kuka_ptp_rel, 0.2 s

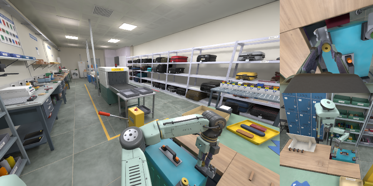R joints -54 97 78 102 -100 -100 76, 719 21 53, 0 0 -100, -82 58 0, 25. Torso joints 620. Base. Head 37 17. Camera 231 56 536, 76 58 -29, 61 -80 0

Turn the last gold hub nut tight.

PTP_REL {A1 0.17, A2 0.06, A3 0.11, A4 -0.26, A5 0.05, A6 0.13, A7 -2.55}
GRIP(40.1)
